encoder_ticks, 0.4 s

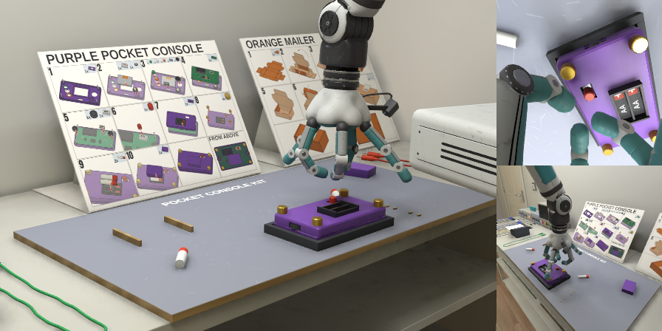R joints -18 23 128 8 30 -108, 436 144 83, -3 6 -100, -48 87 7, 23, tips 0 -20 132, 113 -37 129, 12 15 132, -11 16 133, -108 -35 133. Torso joints 709. Base. Camera -617 859 424, 86 -45 -25, -46 -89 2
1840,2304,3505,2139,2394,823,23,0,-20,132,113,-37,129,12,15,132,-11,16,133,-108,-35,133,709,0,0,2048

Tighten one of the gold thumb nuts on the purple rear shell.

1874,2311,3505,2141,2390,299,23,0,-20,132,113,-37,129,12,15,132,-11,16,132,-112,-37,129,709,0,0,2048
